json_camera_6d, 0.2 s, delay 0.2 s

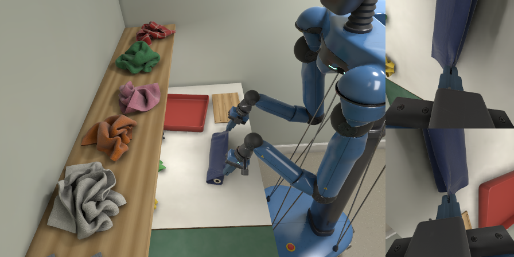R 193 -5 1481, -40 63 67, -91 -37 -19, 2. L 153 195 1272, -40 63 66, 91 38 19, 2. Base. Camera 1855, -8 -73 -68
{"right": {"position": [0.193, -0.005, 1.481], "rotation": [-0.125, 0.685, -0.718, -0.909, -0.368, -0.193], "gripper": 0.002}, "left": {"position": [0.153, 0.195, 1.272], "rotation": [0.131, -0.678, 0.723, 0.907, 0.377, 0.189], "gripper": 0.002}, "base": [0.000, 0.000, 0.000]}

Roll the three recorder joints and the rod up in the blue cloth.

{"right": {"position": [0.195, -0.003, 1.484], "rotation": [-0.125, 0.685, -0.718, -0.910, -0.367, -0.191], "gripper": 0.005}, "left": {"position": [0.155, 0.196, 1.274], "rotation": [0.131, -0.678, 0.724, 0.911, 0.371, 0.183], "gripper": 0.003}, "base": [0.000, 0.000, 0.000]}
